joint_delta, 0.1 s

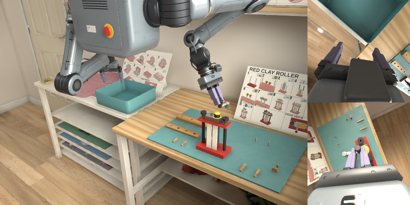R joints 93 24 -133 128 -84 -11 116, 270 -285 254, -8 -50 -86, -98 21 -3, 15. L joints -31 -3 13 137 43 -91 -25, 256 382 226, 23 12 -97, 49 -87 1, 94. Torso joints 685. Base. Camera -712 -811 783, 66 61 -43, 65 -76 -7

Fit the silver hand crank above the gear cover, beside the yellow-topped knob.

R505350466516500567580485 L502491504498496504495500 T502 B500500500
